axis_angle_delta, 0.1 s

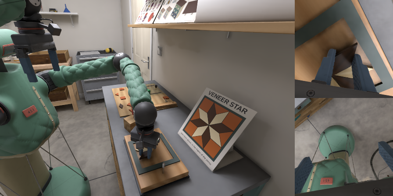R 429 -205 410, 0 0 -100, 0 -100 0, 110. L 766 -228 57, 0 0 -100, -92 40 0, 28. Camera 783 -668 553, -2 89 -45, 100 2 0

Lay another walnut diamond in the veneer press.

right position: 0.0 0.0 0.0; rotation: -0.66 -0.75 -0.02 0.1
left position: 0.0 0.1 -0.3; gripper: 0.1
